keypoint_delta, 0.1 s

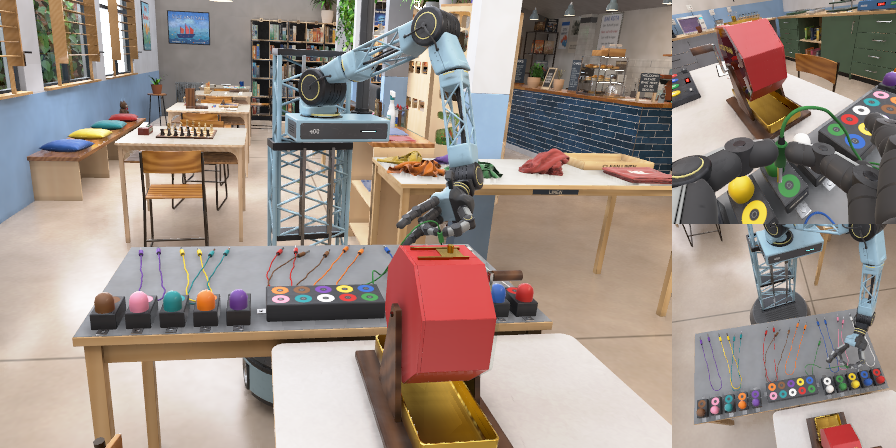R 282 422 1272, -40 34 -85, -86 18 48, 6, tips 0 -18 158, 30 95 176, 0 11 160, -30 95 177. Base. Camera 614, 1 31 95, 100 -4 0

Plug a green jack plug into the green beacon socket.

R493506497498483495507479488t500505497i500500500m500492496r500500500 B500500500
